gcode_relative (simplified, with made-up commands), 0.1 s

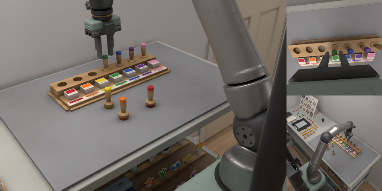R 601 45 965, 0 0 -100, 0 -100 0, 32. Camera -229 556 1371, 67 -54 -51, -64 -77 -1

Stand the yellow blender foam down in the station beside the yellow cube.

G91 G1 X-14.1 Y8.8 Z7.0 A0.0 B0.0 C0.0 S41.5
